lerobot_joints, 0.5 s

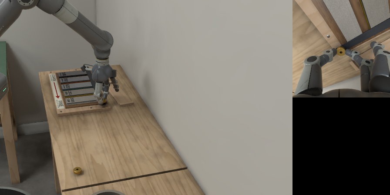R joints -8 37 23 100 -33 55 -53, 564 244 56, 0 0 -100, 20 98 0, 24, tips 0 -25 176, 30 95 176, 0 22 178, -30 108 170. Torso joints 751. Base. Camera 871 -1307 911, -6 88 -47, 100 9 4
{"j1.pos": -8.5, "j2.pos": 36.9, "j3.pos": 22.7, "j4.pos": 99.9, "j5.pos": -33.0, "j6.pos": 54.7, "j7.pos": -53.0, "grip.pos": 15, "thumb_x.pos": 0.0, "thumb_y.pos": -25.1, "thumb_z.pos": 175.9, "index_x.pos": 30.3, "index_y.pos": 95.1, "index_z.pos": 175.9, "middle_x.pos": 0.0, "middle_y.pos": 21.8, "middle_z.pos": 178.2, "ring_x.pos": -30.3, "ring_y.pos": 107.8, "ring_z.pos": 170.2, "t1.pos": 751.2, "forward.pos": 0.0, "left.pos": 0.0, "turn_left.pos": 0.0}

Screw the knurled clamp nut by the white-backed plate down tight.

{"j1.pos": -19.2, "j2.pos": 35.1, "j3.pos": 8.7, "j4.pos": 99.9, "j5.pos": -21.1, "j6.pos": 52.9, "j7.pos": 2.1, "grip.pos": 6, "thumb_x.pos": 0.0, "thumb_y.pos": -13.6, "thumb_z.pos": 172.0, "index_x.pos": 30.3, "index_y.pos": 94.6, "index_z.pos": 176.2, "middle_x.pos": 0.0, "middle_y.pos": 4.0, "middle_z.pos": 171.5, "ring_x.pos": -30.3, "ring_y.pos": 101.8, "ring_z.pos": 173.6, "t1.pos": 751.2, "forward.pos": 0.0, "left.pos": 0.0, "turn_left.pos": 0.0}
